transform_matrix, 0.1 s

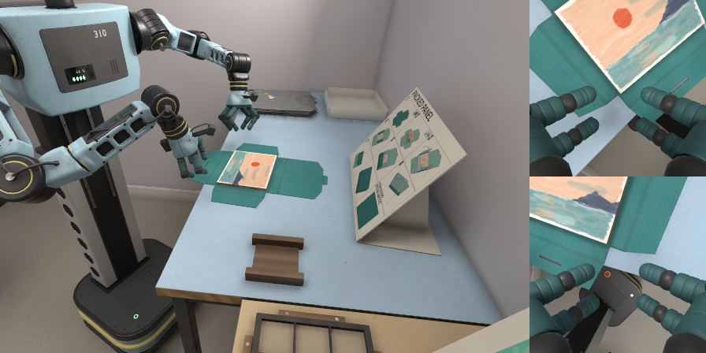R 399 57 81, 12 34 -93, 63 -75 -19, 39, tips 19 -28 114, 19 27 114, -19 27 114, -19 -27 113. L 350 318 81, 21 -28 -94, -31 -93 21, 39, tips 19 29 115, 19 -27 114, -19 -27 114, -19 27 114. Base. Camera 910 -458 532, -42 72 -56, 85 52 3
right matrix: 0.766 0.633 0.117 0.399 0.569 -0.750 0.337 0.057 0.301 -0.192 -0.934 0.081; gripper: 0.039; thumb: 0.019 -0.028 0.114; index: 0.019 0.027 0.114; middle: -0.019 0.027 0.114; ring: -0.019 -0.027 0.113
left matrix: 0.927 -0.311 0.210 0.350 -0.247 -0.927 -0.283 0.318 0.283 0.211 -0.936 0.081; gripper: 0.039; thumb: 0.019 0.029 0.115; index: 0.019 -0.027 0.114; middle: -0.019 -0.027 0.114; ring: -0.019 0.027 0.114
base: 0.000 0.000 0.000

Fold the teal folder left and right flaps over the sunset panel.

right matrix: 0.421 0.907 0.027 0.428 0.870 -0.412 0.271 0.055 0.257 -0.091 -0.962 0.065; gripper: 0.019; thumb: 0.019 -0.021 0.110; index: 0.019 0.018 0.109; middle: -0.019 0.018 0.109; ring: -0.019 -0.018 0.108
left matrix: 0.791 -0.599 0.125 0.359 -0.564 -0.793 -0.230 0.343 0.237 0.112 -0.965 0.065; gripper: 0.018; thumb: 0.019 0.022 0.111; index: 0.019 -0.018 0.109; middle: -0.019 -0.018 0.109; ring: -0.019 0.018 0.110
base: 0.000 0.000 -0.001
